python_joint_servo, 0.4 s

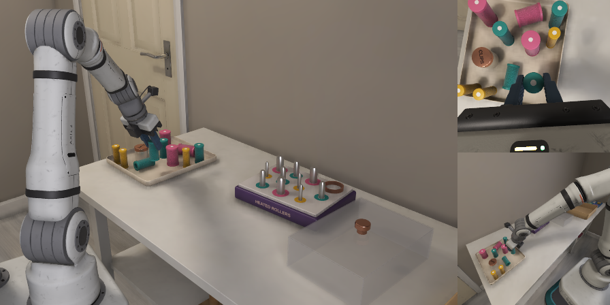R joints -48 13 116 -25 28 -135, 447 369 105, 43 19 -88, 40 -92 0, 31. Torso joints 333. Camera -99 -916 676, 49 77 -40, 84 -54 -1
arm.servo_j([-0.843, 0.223, 2.025, -0.439, 0.482, -2.357])
arm.gripper.move(0.031)
torso.move(0.333)

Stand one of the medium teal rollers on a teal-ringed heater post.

arm.servo_j([-0.738, 0.146, 1.919, -0.332, 0.654, -2.479])
arm.gripper.move(0.026)
